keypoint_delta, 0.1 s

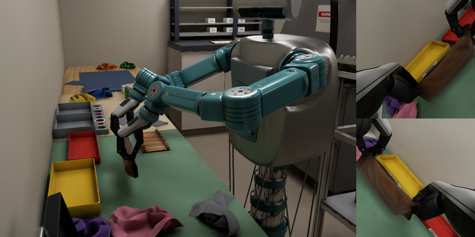R -202 451 1211, 0 100 0, -91 0 -42, 0, tips 12 47 121, 23 55 125, 4 56 126. L -147 451 1016, 4 100 1, 98 -4 17, 0, tips 17 -44 122, 17 -58 125, 4 -52 123. Base. Camera 589, 0 31 95, 100 0 0

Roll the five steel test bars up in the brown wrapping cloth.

R490496497498500500498499500t506523488i497480490m501488494 L487496495499499501499499501t502476488i503521490m500505497 B500500500
